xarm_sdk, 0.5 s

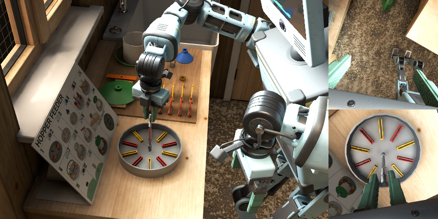R 509 -89 188, 0 1 -100, -81 58 0, 17. L 359 375 398, 0 0 -100, 0 -100 0, 110. Base. Camera 633 862 1082, -13 -73 -67, -99 15 4
right.set_servo_cartesian([509.3, -88.8, 187.5, 179.8, 0.6, -125.4])
right.set_gripper_position(135)
left.set_servo_cartesian([358.6, 375.4, 398.2, 180.0, -0.3, 0.1])
left.set_gripper_position(850)
base.move(0.0, 0.0, 0.0)

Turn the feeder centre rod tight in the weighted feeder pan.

right.set_servo_cartesian([509.1, -89.1, 186.2, 180.4, 0.6, -59.0])
left.set_servo_cartesian([358.5, 375.4, 396.9, 180.0, -0.2, 0.1])
